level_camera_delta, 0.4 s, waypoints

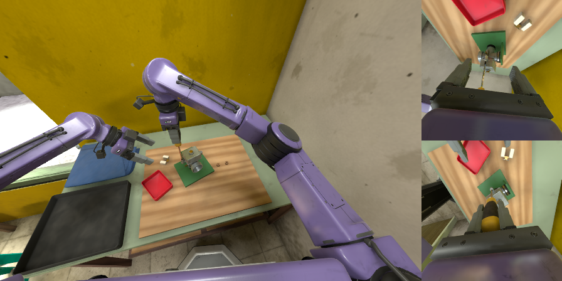R -124 364 352, 0 100 0, -12 0 99, 30. L -241 441 343, 63 76 14, -21 0 98, 85. Base. Camera 639, 0 74 67, 100 0 0

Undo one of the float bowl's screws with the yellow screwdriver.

R500496498500606500470 L500500500 B500500500
